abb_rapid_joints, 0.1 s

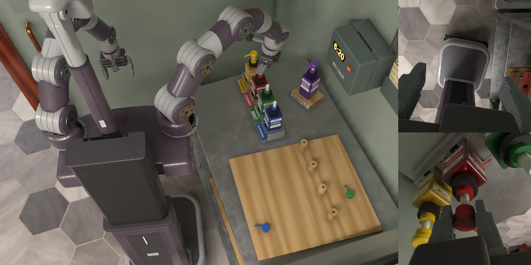R joints 54 40 25 72 18 49 45, 366 -520 208, 13 21 -97, -93 37 -4, 28. L joints -22 29 19 104 0 28 22, 410 48 218, 0 0 -100, 0 -100 0, 94. Torso joints 824. Base. Camera -753 -279 1511, 55 2 -84, -9 -99 -8
T_ROB_R: MoveAbsJ [53.8,40.3,25.5,72.0,17.6,49.3,45.3], vmax, fine, tool0;
T_ROB_R: g_MoveTo 28.2;
T_ROB_L: MoveAbsJ [-21.9,29.4,19.2,103.5,0.0,27.8,21.9], vmax, fine, tool0;
T_ROB_L: g_MoveTo 94.0;
Set_torso [824.4];
Set_base [0.0,0.0,0.0];

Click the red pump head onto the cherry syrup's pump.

T_ROB_R: MoveAbsJ [53.8,41.7,25.7,71.3,17.8,48.6,44.9], vmax, fine, tool0;
T_ROB_R: g_MoveTo 19.2;
T_ROB_L: MoveAbsJ [-22.0,29.6,19.1,103.3,-0.1,28.1,22.1], vmax, fine, tool0;
